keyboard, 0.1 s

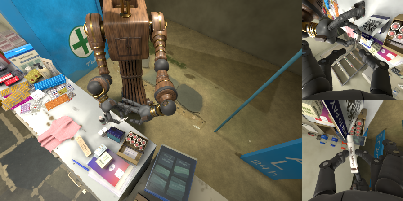R -151 764 330, 54 67 -51, 46 28 84, 13, tips 0 -18 145, 23 79 144, 0 13 147, -23 79 144. L -82 693 317, -83 55 3, 47 73 -49, 32, tips 0 25 145, 23 -102 129, 0 -24 146, -23 -102 129. Camera 978, 4 85 53, 100 -5 0

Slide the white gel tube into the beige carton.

R> s1 x13 L> a5 f6 w1 x8 thumb 0 -1 0 middle 0 1 0
